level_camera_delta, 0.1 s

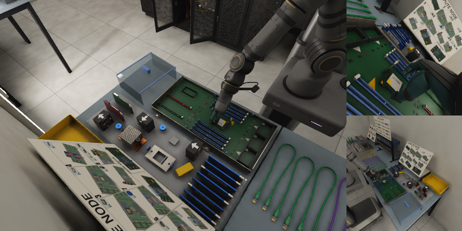R 149 646 442, -3 100 -1, -64 -3 -77, 52, tips 13 7 104, 18 72 106, 3 72 106. Base. Camera 684, -4 81 58, 100 5 0

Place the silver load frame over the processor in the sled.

R498500502500500500501t500500500i500500500m500500500 B499474500
